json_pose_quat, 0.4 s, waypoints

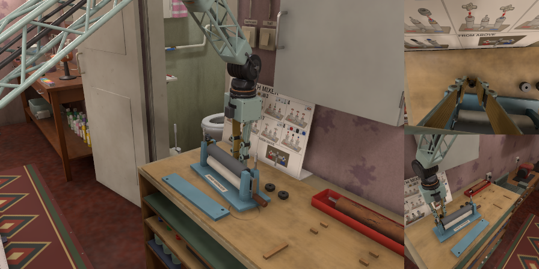R 931 125 47, 0 0 -100, -22 -98 0, 29. Base. Camera 151 -632 591, 58 72 -38, 78 -62 0
{"arm": {"position": [0.931, 0.125, 0.047], "rotation": [0.000, -0.994, 0.109, 0.001], "gripper": 0.029}, "base": [0.000, 0.000, 0.000]}

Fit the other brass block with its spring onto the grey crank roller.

{"arm": {"position": [0.931, 0.125, 0.055], "gripper": 0.000}}
